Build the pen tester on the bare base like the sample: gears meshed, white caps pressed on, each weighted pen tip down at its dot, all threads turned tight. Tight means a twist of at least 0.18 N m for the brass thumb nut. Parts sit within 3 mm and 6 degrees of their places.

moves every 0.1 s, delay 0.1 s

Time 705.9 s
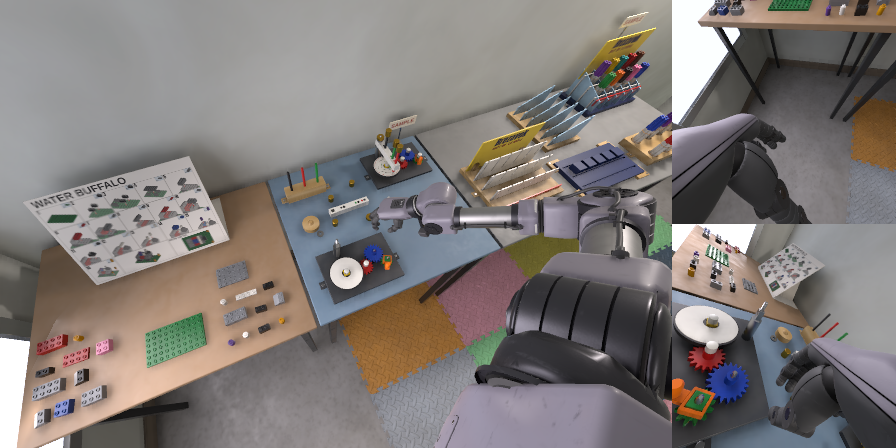C560 R544694363494600502405494530028t515526624i522568626m505569625r489540566l473537559e620599315 L478700163554584503579451463096t515512623i526395624m505394625r484394622l460398603e525611102 E447560

R523508546500498499500
R523508546500497500500
R521508542500497500500
R518509535500498500500
R513507523
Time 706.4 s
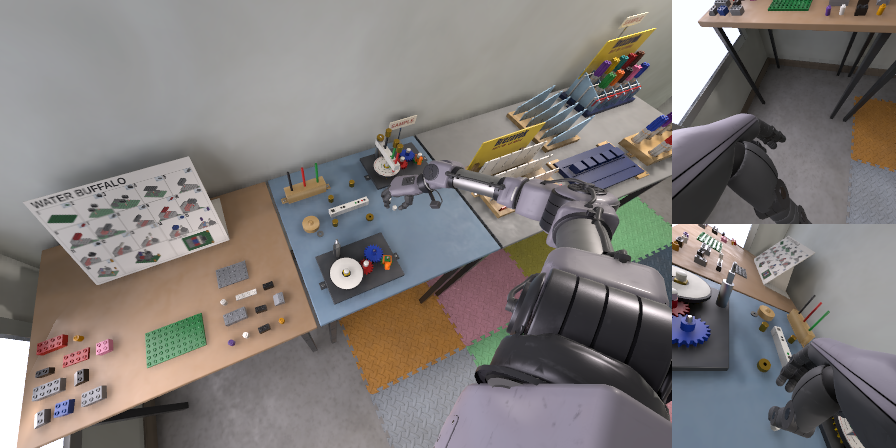C560 R555698386494600502404494526028t515526624i522568626m505569625r489540566l473537559e609610319 L478700163554584503579451463096t515512623i526395624m505394625r484394622l460398603e525611102 E447560

R507504511500499499500
hold
hold
hold
hold
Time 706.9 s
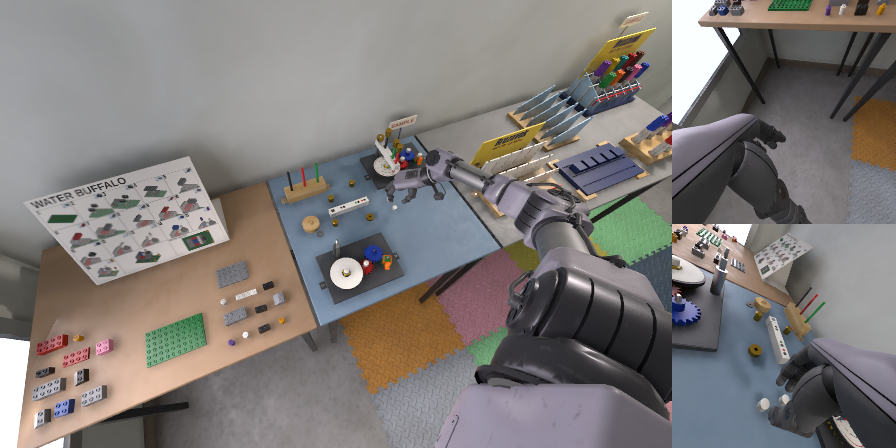C560 R557699391495600501403495525028t515526624i522568626m505569625r489540566l473537559e606612320 L478700163554584503579451463096t515512623i526395624m505394625r484394622l460398603e525611102 E447560

R499508498
R499516496500500501500
R499522496
R500522498
R500517500
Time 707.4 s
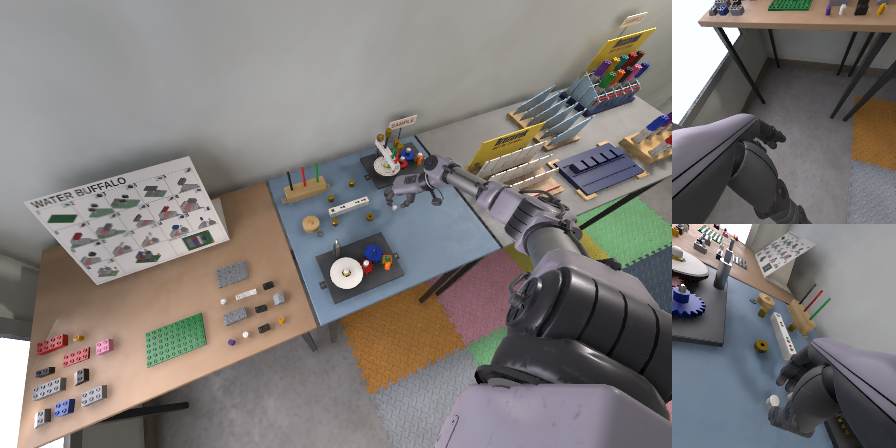C560 R557707389494600501403494525028t515526624i522568626m505569625r489540566l473537559e601618318 L478700163554584503579451463096t515512623i526395624m505394625r484394622l460398603e525611102 E447560

R500512500
R500506500
hold
hold
R500502499t499501500i500497499m500498500
R500503499m500499500
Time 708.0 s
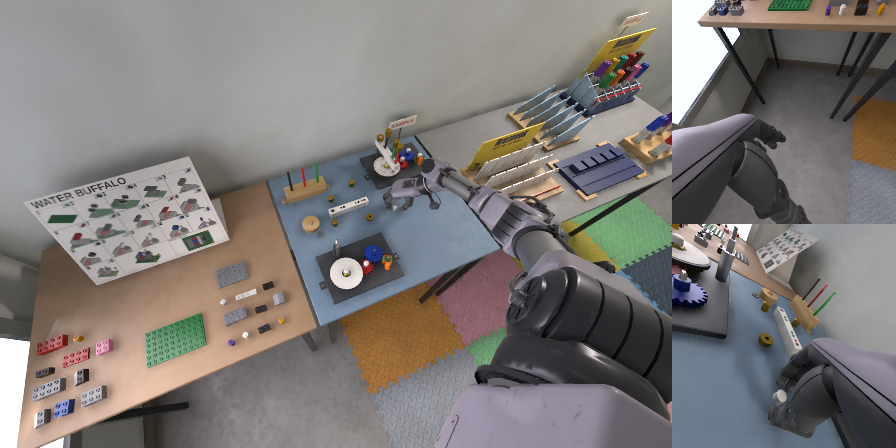C560 R557710390494600501403494525027t516526624i522568626m505569625r489540566l473537559e598621318 L478700163554584503579451463096t515512623i526395624m505394625r484394622l460398603e525611102 E447560

Rt500506499i500496499m500497499r500500499l500500499
Rt500511497i500495499m500495498r500500497l500500497
Rt501515496i499494498m500494497
Ri500494499m500495499r500500497l500500497
Rr500500497l500500498
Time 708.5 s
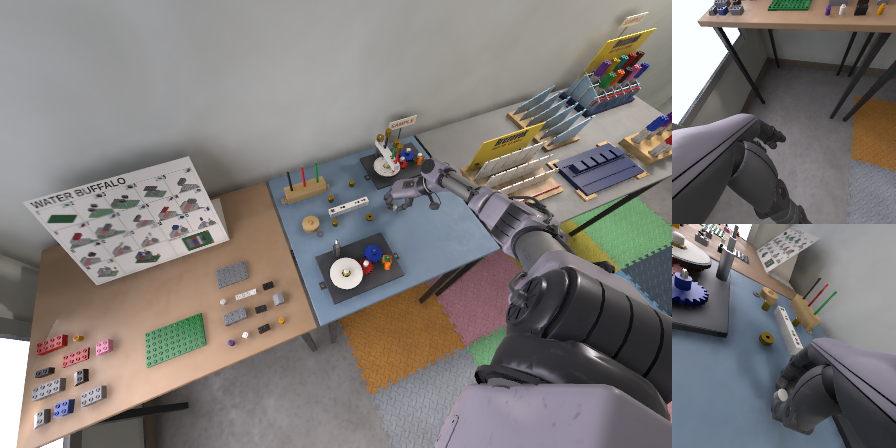C560 R557710389494600501403494525010t516537621i522561624m505563623r489540563l473537557e597621318 L478700163554584503579451463096t515512623i526395624m505394625r484394622l460398603e525611102 E447560

Rt500505499i500496499m500497499l500500498
R498495496500501499500t500507499i500495499m500496499r500500497l500500498
R495486488501504499500t500507498m500496499l500501498
R490479478501508500500t501508498i500495499m500495499r500501497l500501498
R485479467500511500500t501509497i500494498l500501498
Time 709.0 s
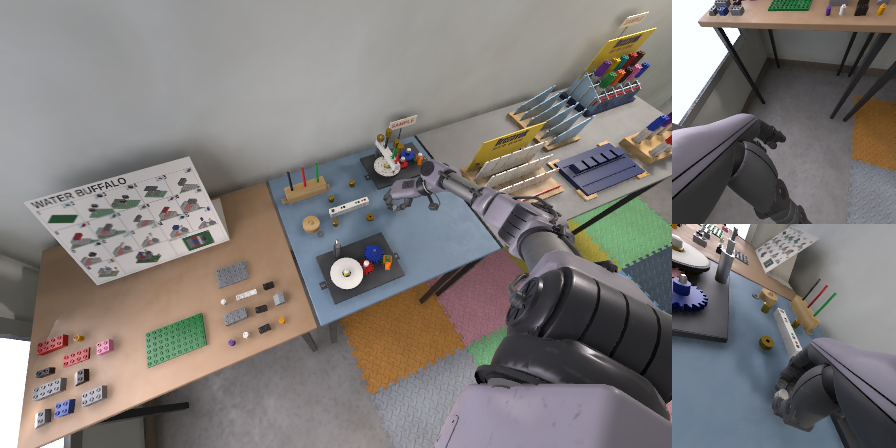C560 R556707386495600502404495529009t516537622i522560624m505562624r489540559l473538553e608616315 L478700163554584503579451463096t515512623i526395624m505394625r484394622l460398603e525611102 E447560

R480481461499512500500m500494498r500501498
R478484460499512501500r500501499l500501499
R479487463500511502500i500495499r500501499
R479489462500512502500t501510497r500501499l500501499
R478490459500513501500
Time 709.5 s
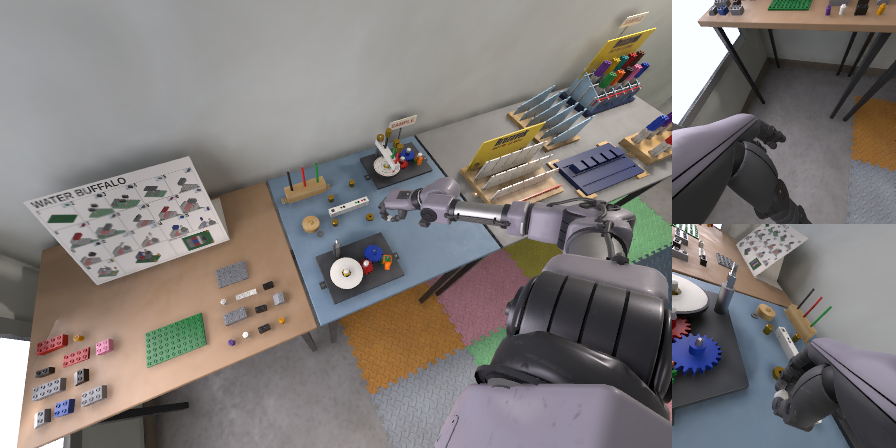C560 R546698368496600503412495547008t516537622i522559624m505561624r488542556l472539551e621610307 L478700163554584503579451463096t515512623i526395624m505394625r484394622l460398603e525611102 E447560

R477492456500514500500
R477494455500514500500
R479496460500513501500
R482499466501511501500
R488501478500508500500
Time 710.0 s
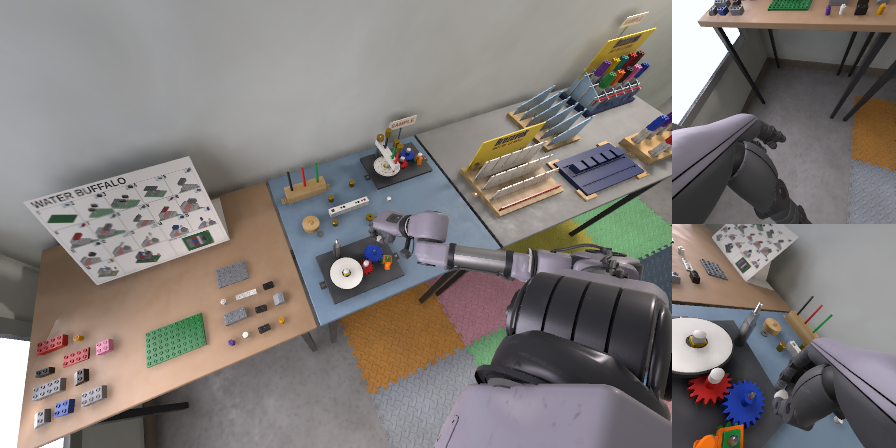C560 R535695346496600504425494566008t516537623i522559625m505561624r488543556l472540551e621625285 L478700163554584503579451463096t515512623i526395624m505394625r484394622l460398603e525611102 E447560

R494501489
hold
hold
hold
hold
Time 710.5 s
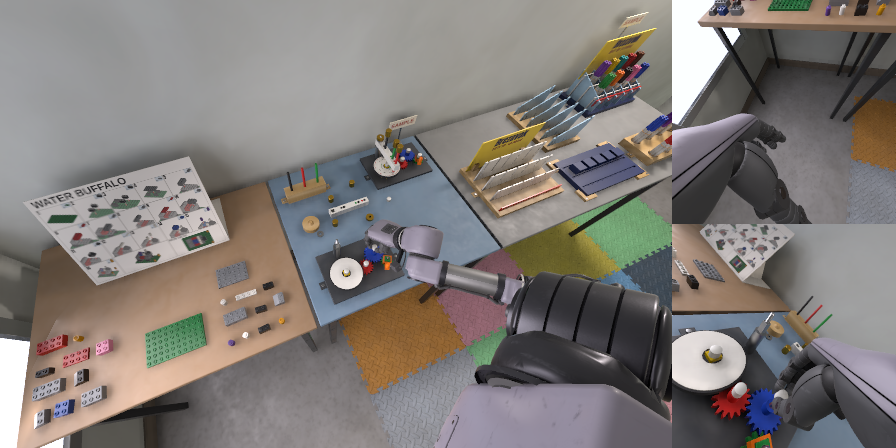C560 R533695342496600504429494570008t516537623i522559625m505561624r488543556l472540551e620628281 L478700163554584503579451463096t515512623i526395624m505394625r484394622l460398603e525611102 E447560

hold
R500501500
hold
hold
hold
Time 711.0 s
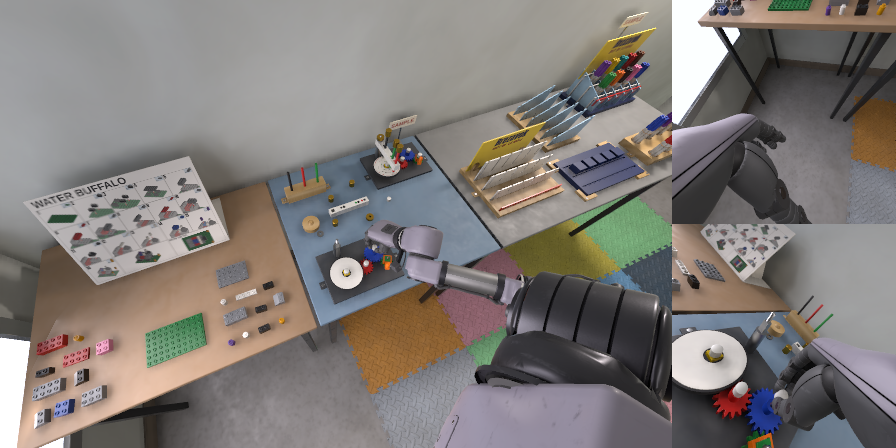C560 R533695342496600504429494570008t516537623i522559625m505561624r488543556l472540551e619629280 L478700163554584503579451463096t515512623i526395624m505394625r484394622l460398603e525611102 E447560

R501503500498500499500
R502506500496500498500
R502507500
R501506500
R500507499
R500507500
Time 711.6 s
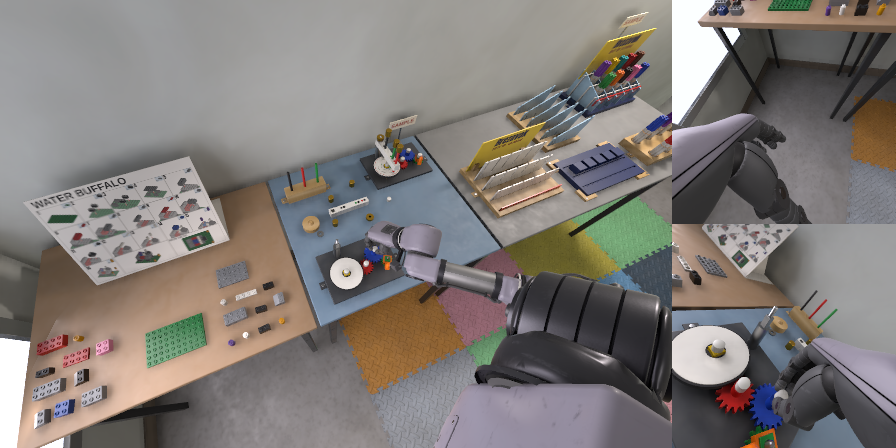C560 R534698342498600501428498570008t516537623i522559625m505561624r488543556l472540551e618630280 L478700163554584503579451463096t515512623i526395624m505394625r484394622l460398603e525611102 E447560

hold
R500501500
hold
hold
Rt500508498m500495499
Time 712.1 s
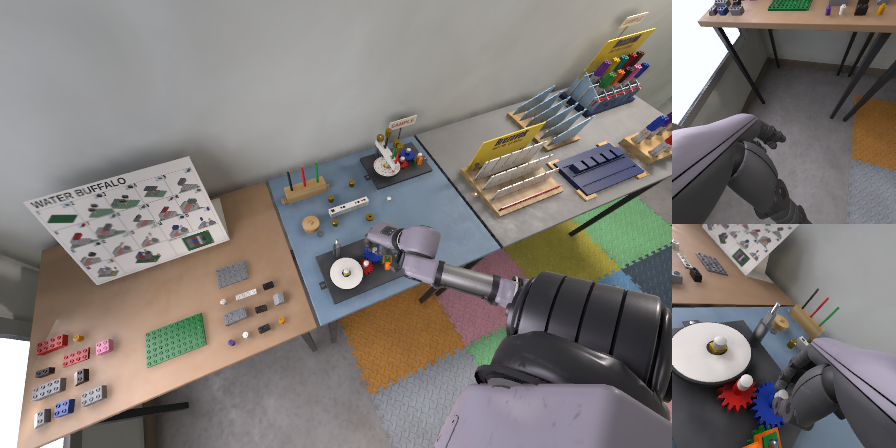C560 R534699342498600501428498570008t516537623i522559625m505561624r488543556l472540551e617631280 L478700163554584503579451463096t515512623i526395624m505394625r484394622l460398603e525611102 E447560

Rt500503499i500499499m500498499
Rt500499500i500501500m500501500
hold
Ri500501500m500501500
Rt500499500i500501500m500501500
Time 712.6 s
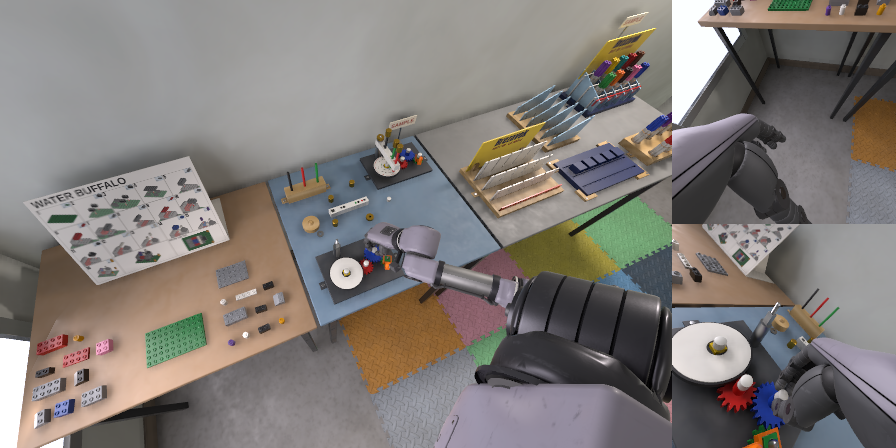C560 R534699342498600501428498570011t515535623i522560625m505562624r488543556l472540551e617631280 L478700163554584503579451463096t515512623i526395624m505394625r484394622l460398603e525611102 E447560

Ri500502500m500502500
R500499500t500499500
R501498500502500501500t500498500r500500501l500500501
R501496500504499502500t500497500i500502500r500499505l500499504
R501493499t500496501r500497506l501498505
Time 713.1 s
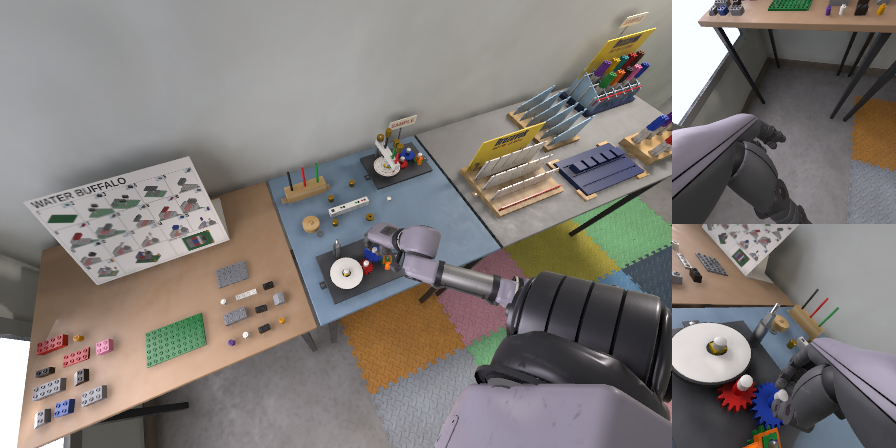C560 R534699342497600502429496570015t515534623i522563625m505564624r488542556l472540551e618630279 L478700163554584503579451463096t515512623i526395624m505394625r484394622l460398603e525611102 E447560

R500490499501500501500t500498501i500500501m500500501r500498509l501498507
R500492500t500502501i500497501m500497501
R500496501i500496500
Rt500504500i499494500m500495500l500500501
R500500500t500504500i499494500m500495500
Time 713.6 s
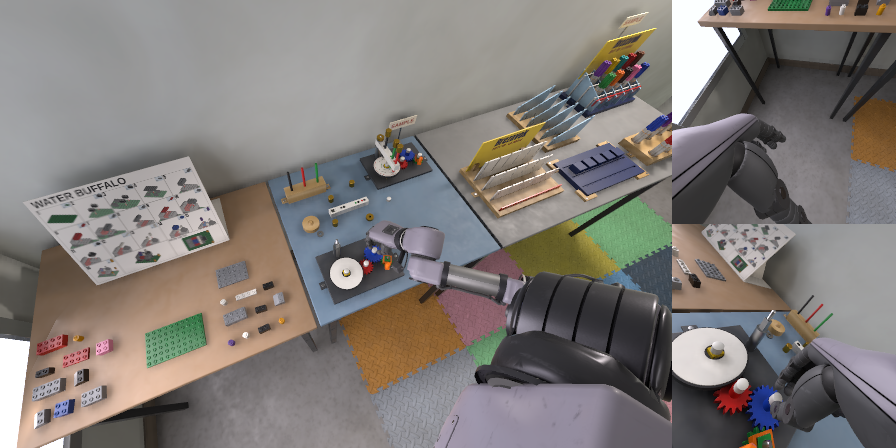C560 R534696342496600504428494569013t515533624i522561625m505562625r489540566l473537559e620628281 L478700163554584503579451463096t515512623i526395624m505394625r484394622l460398603e525611102 E447560

R500501500t500504500i499495500m500495500
R500503500t500504500i499494500m500495500
R500506500t500504500i499495500m500495500
R500510500t500504500m500494500
R501514498t500504500
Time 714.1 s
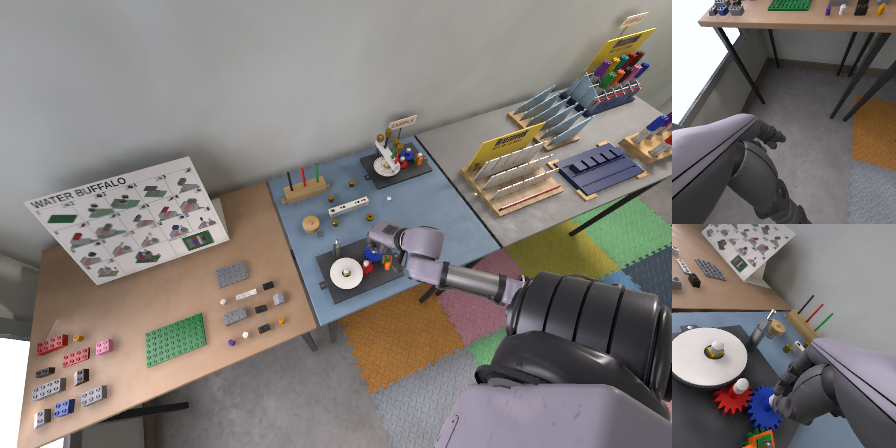C560 R534697342496600505428494569000t515539624i521552626m505554625r489540566l473537559e619629280 L478700164554584503579451463096t515512623i526395624m505394625r484394622l460398603e525611102 E447560

R501518496t500508498i500495498m500497499
R502517495t502523491i499488495m500490495r500500497l500501498
R502515496t505535482i498479491m500482489l500500497
R502508496t506537478i498477489m500480487r500500497
R502501496t506536479r500500497l500500498
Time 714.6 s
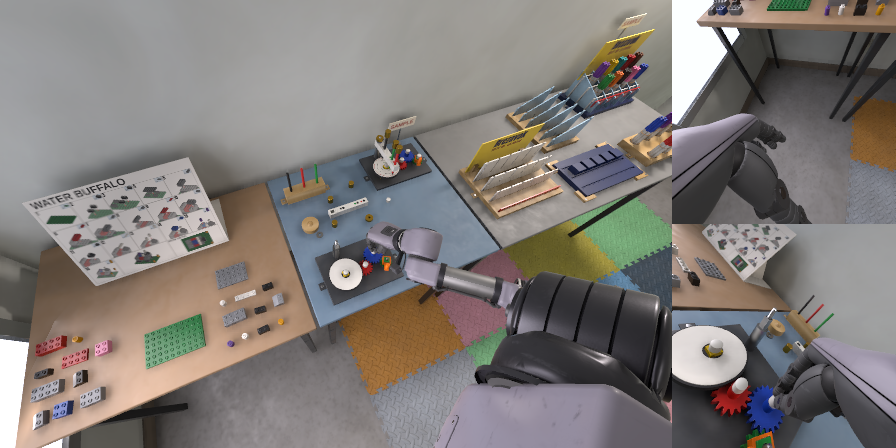C560 R533698342495600505428493569000t514542624i521551626m505554626r489540564l473538557e619630279 L478701164554584503579451463096t515512623i526395624m505394625r484394622l460398603e525611102 E447560

R501492497r500500497l500500498
R501485497r500500497l500500498
R500485497
Rt508529483i499481490m500482489r500501497l500501498
R499499500l500501498
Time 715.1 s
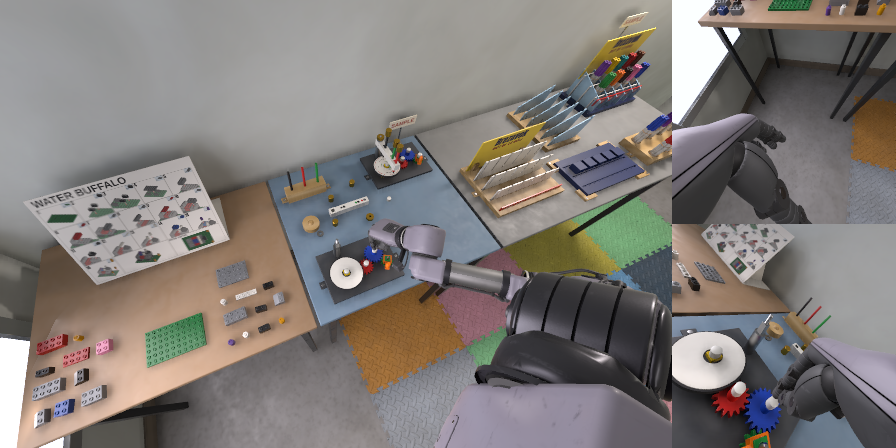C560 R534693342496600504428494570000t512548621i521549625m505552625r489540559l473538554e622625282 L478700163554584503579451463096t515512623i526395624m505394625r484394622l460398603e525611102 E447560

Rr500501498l500501498
Rr500501498l500501498
hold
Rt507526485i499483491m500484490r500501498l500501499
R501500501t506518490i499488494m500488493r500501498l500501498
Rt506510495i499493497m500493496r500501498
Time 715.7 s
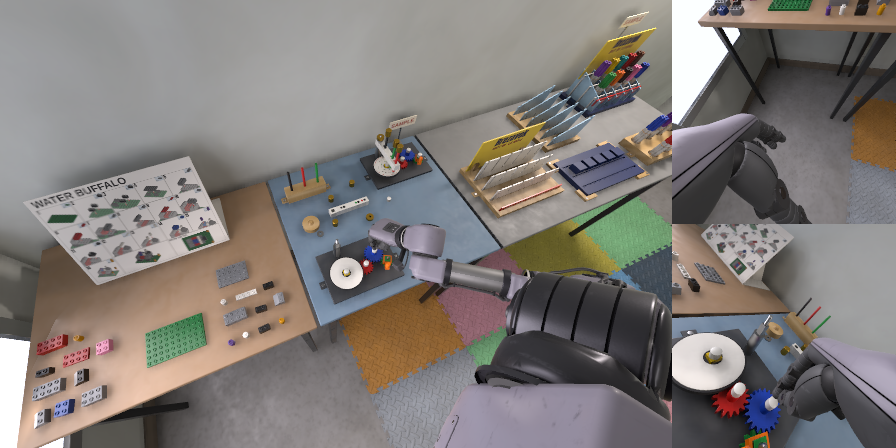C560 R534693342496600504428494569000t512548621i521549625m505552625r488542555l472540551e622625283 L478700163554584503579451463096t515512623i526395624m505394625r484394622l460398603e525611102 E447560

Rt504502498i500497499m500497498r500501498l500501498
Rt503496500i500500501m500501500r500501499l500501499
Rt502496500r500500502l500500502
R502498508t502496500i500501500m500502500r500499503l500499503
R507495522t501490501i501508501m500507501r500497505l500499504
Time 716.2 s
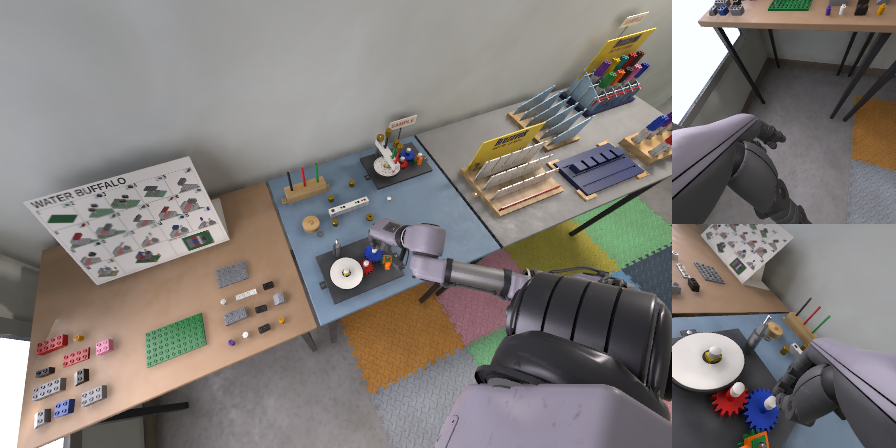C560 R534693342496600504428494570000t514542622i521552626m505553625r488543555l472540550e622624284 L478700163554584503579451463096t515512623i526395624m505394625r484394622l460398603e525611102 E447560

R512495538t501484502i501515502m500514501r500498506l501498507
R515499548t500484502i501513500m500514501r500497507
R516503552t500490501i501510499m500509500r500499506l500499505
R517505553r500500505l500499503
R517507553t500499500m500500499
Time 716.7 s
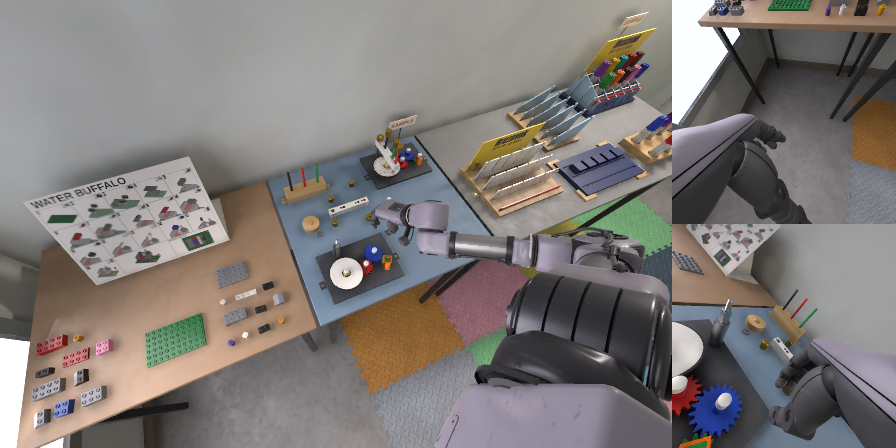C560 R541692363496600504428494569029t515524624i522568626m505569626r489540564l473538558e621613303 L478700163554584503579451463096t515512623i526395624m505394625r484394622l460398603e525611102 E447560

R517508553501501500500
R517510553t500501501
R517511552501501499500
R516511548i500499500
R513510542t500501500i500499499
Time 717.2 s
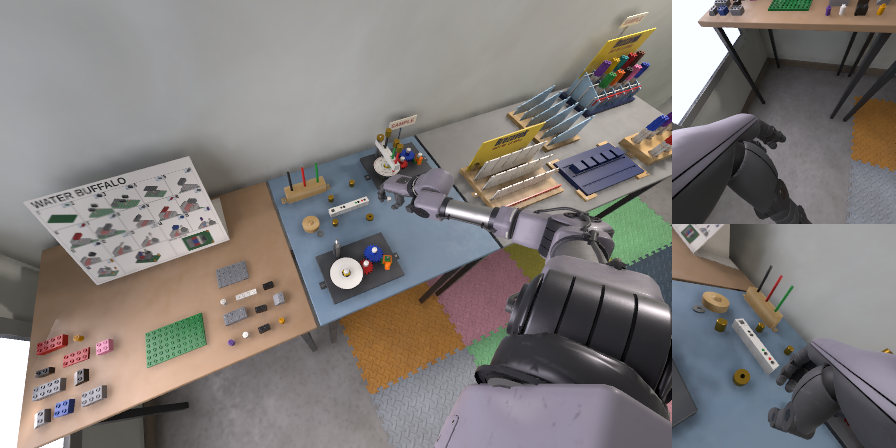C560 R549697390496600504429494570029t515525624i522569626m505569625r489540566l473537560e610618311 L478700163554584503579451463096t515512623i526395624m505394625r484394622l460398603e525611102 E447560

R509508529
R504504513
hold
hold
R500500500500500500500
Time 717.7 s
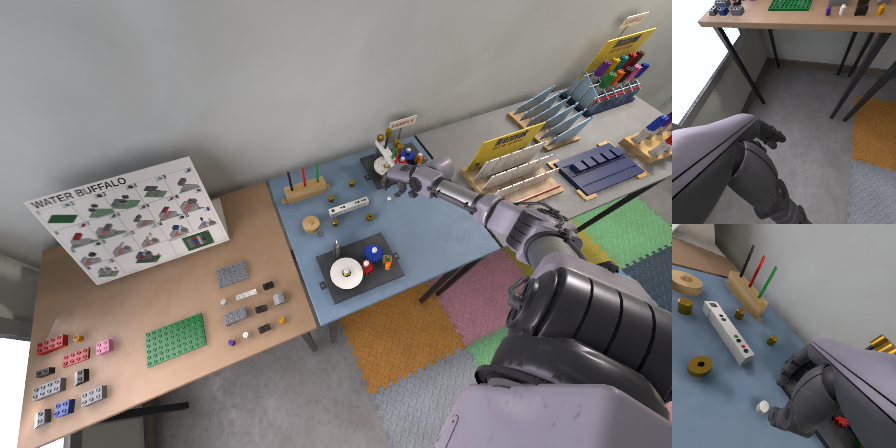C560 R552699400496600504429494570028t515525624i522568625m505569625r489540566l473537560e604620314 L478700163554584503579451463096t515512623i526395624m505394625r484394622l460398603e525611102 E447560

hold
R500500500
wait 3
R500500499
hold
hold
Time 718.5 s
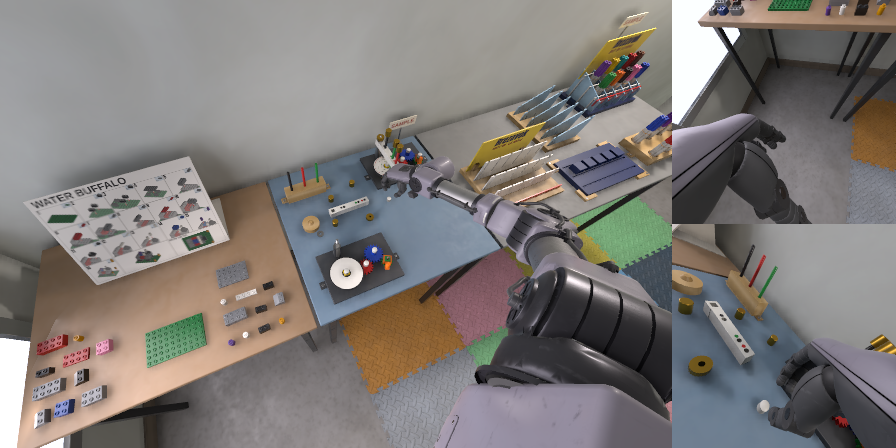C560 R552699400496600504429494570028t515525624i522568625m505569625r489540566l473537560e604620314 L478700163554584503579451463096t515512623i526395624m505394625r484394622l460398603e525611102 E447560

hold
R499508498
R499516496
R499522496
R499521499
R500518500
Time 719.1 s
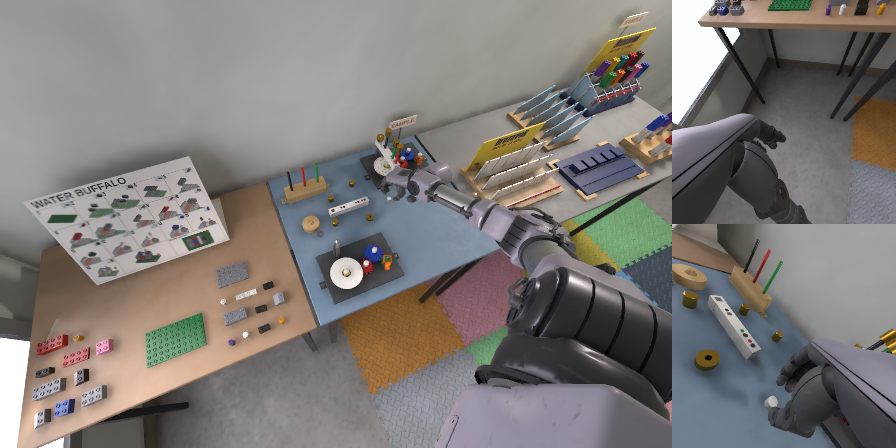C560 R552706399496600504429494570028t515525624i522568625m505569625r489540566l473537560e599625313 L478700163554584503579451463096t515512623i526395624m505394625r484394622l460398603e525611102 E447560

R500513500
R500506500
hold
hold
hold
